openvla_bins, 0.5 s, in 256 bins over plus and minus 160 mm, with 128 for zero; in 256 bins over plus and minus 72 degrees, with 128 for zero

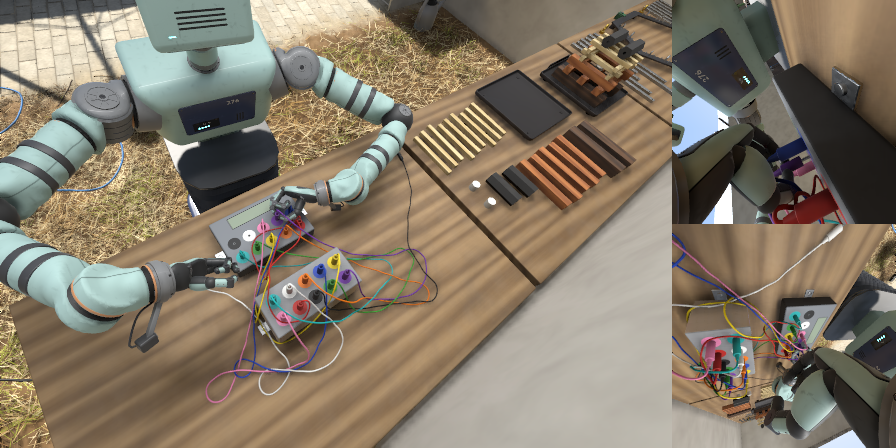R -171 89 558, 97 4 24, -21 -32 92, 10, tips 14 23 90, 15 56 91, 6 36 62. L -152 -19 776, -65 76 -10, 76 64 -6, 1, tips 13 -29 91, 15 -47 93, 5 -38 53. Base. Camera 1584, 14 -46 -88

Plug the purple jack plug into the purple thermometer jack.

128 128 128 128 128 128 35 128 128 128 128 128 128 128 128 128 128 128 128 128 128 128 0 129 121 123 130 134 122 128 128 128 128 128 128
